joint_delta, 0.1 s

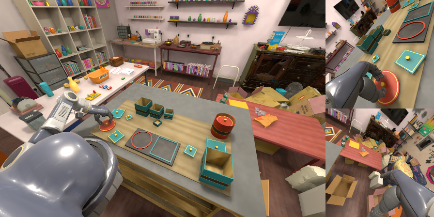R joints 50 97 -39 67 57 -105 17, 560 -402 382, 0 0 -100, 97 -25 0, 96, tips 15 -12 123, 21 106 124, 4 106 125, -13 107 122, -28 104 102. L joints 101 70 -72 55 99 -82 -75, 316 638 41, 0 -1 -100, -92 40 0, 26, tips 15 -26 124, 24 -67 126, 6 -66 125, -10 -40 66, -22 -39 60. Torso joints 577. Base. Head 36 40. Camera 102 50 588, 62 45 -64, 58 -81 0

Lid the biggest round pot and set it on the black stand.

L499493499496496504493493t500497500i500506500m500505500r500500500l501500500 B500500500 E499500
